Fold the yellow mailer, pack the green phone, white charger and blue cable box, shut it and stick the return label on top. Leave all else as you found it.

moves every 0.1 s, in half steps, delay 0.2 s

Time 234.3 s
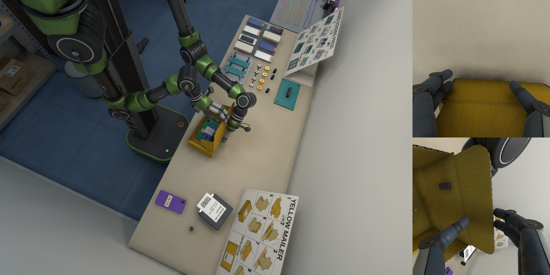C569 R532699343578545456539411478041t500471646i512529647m488528647e421703359 L550750350500600500448500414100t500559646i512442647m488442647e499691427

R461512522498500496500t500505500i500495500m500499500
R453510527497500494500t500505500i500495500
R450510528497500494500t500505500i500498500
R455510525497500494500t500505500i500501500
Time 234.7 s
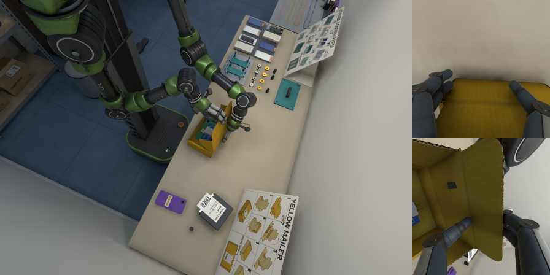C569 R530703344577546456540411477031t500476646i512524647m488524647e417703359 L550750350500600500448500414100t500559646i512442647m488442647e499691427

R459512523497500494500t500505500i500501500
R461514522495500493500t500505500
R465512522495500493500t500505500
R470512519495500491500t500505500
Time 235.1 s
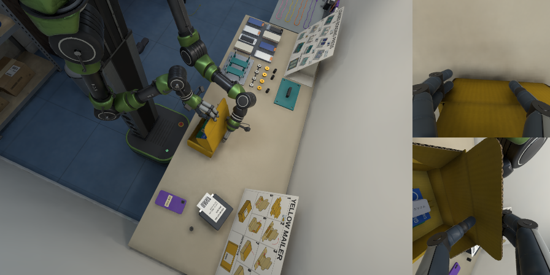C569 R521705348579542455536409479024t500483646i512523647m488524647e406702356 L550750350500600500448500414100t500559646i512442647m488442647e499691427

R474510515497500492500t500505500
R478510514495500491500t500505500
R480508512495500491500t500505500
R483508510493500489500t500505500
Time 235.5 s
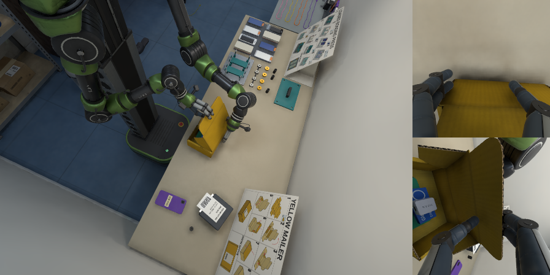C569 R516708351581537454532407481019t500488646i512524647m488524647e399700352 L550750350500600500448500414100t500559646i512442647m488442647e499691427

R485508510495500489500t500505497i500494498m500494498
R487508509493498489500t500512493i500487496m500487496
Rt500519487i500480493m500480493
Rt500518488i500481493m500481493
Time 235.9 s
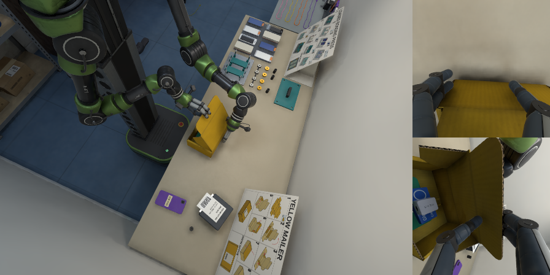C569 R514709353582532453527405484014t500493646i512524647m488525647e394698348 L550750350500600500448500414100t500559646i512442647m488442647e499691427

Rt500515491i500484494m500484494
Rt500514492i500484494
hold
hold
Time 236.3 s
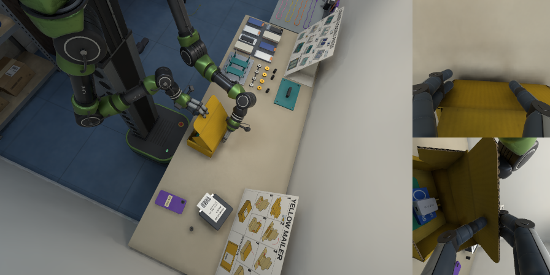C569 R513710353584528453524404486000t500501640i512516645m488516645e392697346 L550750350500600500448500414100t500559646i512442647m488442647e499691427

L494498497500502500500
L487498488500506500500
L479498477500510500500
L474498469500514500500
L472498468500512500500
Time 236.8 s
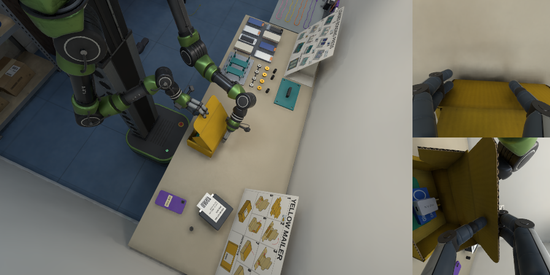C569 R513710353584528453524404486000t500501640i512516645m488516645e392697347 L550750349500600500447500415100t500559646i512442647m488442647e499691427

R498500504498500498500 L475500473
R491502505495500491500 L478500481
R485506508492500485500 L485500490
R481512510490502481500 L491500495
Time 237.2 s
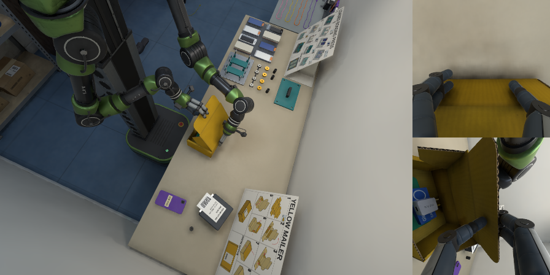C569 R513710353584528453524404486000t500501640i512516645m488516645e392697346 L546750344500600500442500419100t500559646i512442647m488442647e499690423

R483516508488502478500
R487520507488500478500
R491522505488500480500
R494522503488500480500
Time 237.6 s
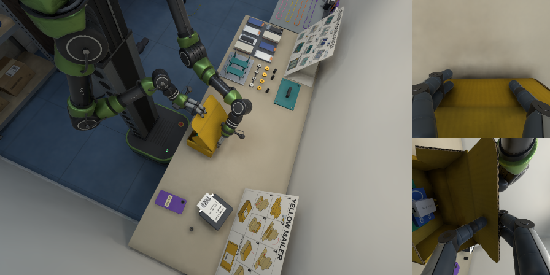C569 R510711355585517451515401491000t500501640i512516645m488516645e389695341 L544750342500600500442500419100t500559646i512442647m488442647e499689423

R498524502488500480500
R502524500488500480500
R504524498490500483500
R508522497490500483500t500513493i500482493m500483494
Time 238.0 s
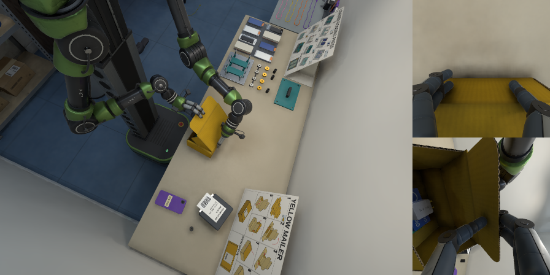C569 R509714355587505450505400497000t500501640i512516645m488517645e388694337 L544750342500600500442500419100t500559646i512442647m488442647e499689423

R513524495492500485500
R517526492492500485500t500509495i500480492m500481492
R521526490491500487500t500507497i500479491m500479491
R523526489491500489500t500508495i500481492m500481492 Lt500501499
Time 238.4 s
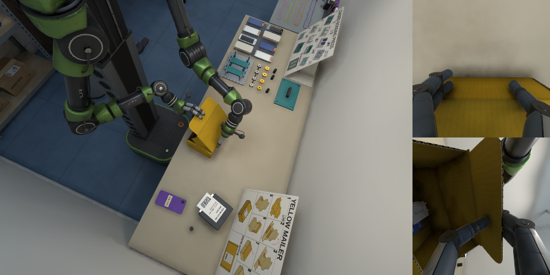C569 R510718355586491450492400504000t500505638i512518646m488519646e389694337 L544750342500600500442500419100t500559646i512442647m488442647e499689422

R524524487493500491500
R526524487495500491500
R523520489495500491500
R517514492
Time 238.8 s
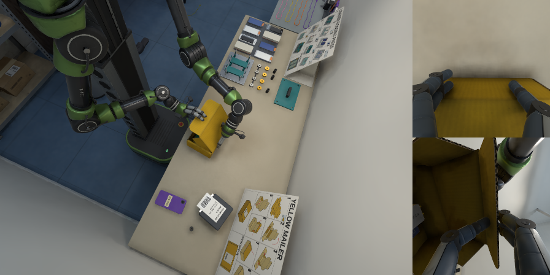C569 R512720353585482451485402508000t500507637i512520646m488520646e390695340 L544750342500600500442500418099t500559646i512442647m488442647e499689422

Rt500512492i500480493m500480493
Lm500499500
hold
Lm500499499
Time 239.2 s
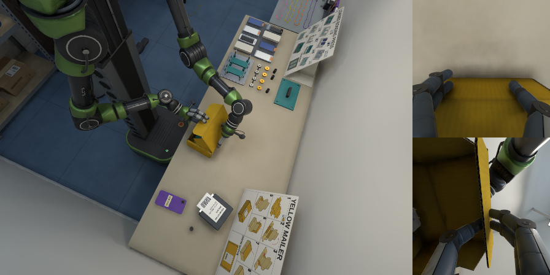C569 R516723351584476452479403512000t500504640i512520646m488520646e391696342 L544750342500600500442500419099t500559645i512442647m488442647e499689422

R502506500502500504500t500510493i500485495m500485495
R504512500505500511500t500504498i500495499m500495499 L493496495
R502520500510502517500t500499500i500501500m500501500 L488496486500504500500t500502500
R500524502513502524500t500498500i500501500m500501500 L488492486
R498524504515502526500t500497500i500501500m500501500 L491492491
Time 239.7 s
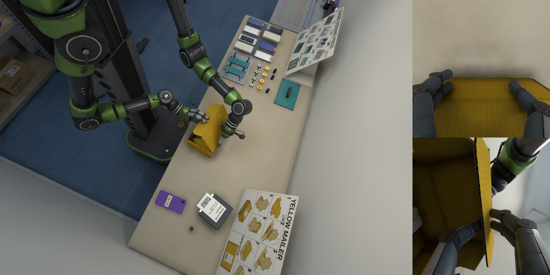C569 R516723351585478452481402511002t500503640i512522647m488522646e391696343 L544750341500600500442500419099t500558645i512442647m488441646e499689422

R495522505515500528500t500496500i500500499m500500499 L494490497t500503500m500501501
R491520507517500530500t500476503i500507499m500507499 L496490500
R489514509518500534500t500470504i500509499m500510499 L496488502
R487510509522500537500t500468503i500508498m500508498 L498488502
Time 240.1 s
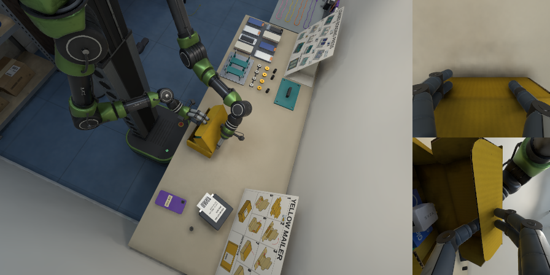C569 R515727352586494450495400503016t500498641i512532647m488532647e391696343 L543749340500600501441501419100t500559646i512442647m488441646e499688421

R485506510524500539500t500484502m500505499 L498486502
R482504512523500541500t500495501m500500499 L498486502
R482506512523500541500i500496500m500497500 L498484502
R484506512522498539500i500494500m500494500 L498482502
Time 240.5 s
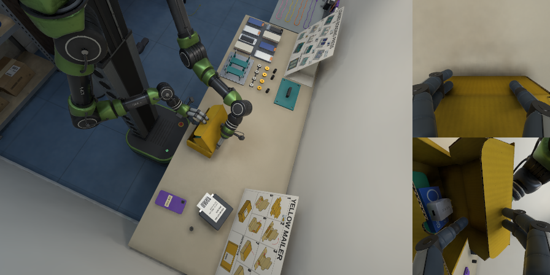C569 R513729353585515450513401492059t500468645i512544646m488544646e390696344 L543747339500600501441501419101t500560646i512442647m488442647e499689421

R487510511520498535500i500491500m500492500 L498478504
R489510511519498530500i500490501m500490501 L496476504
R489512509515500526500i500489501m500489501 L489474507t500500499
R491512509513500524500i500490501m500490501 L483472510
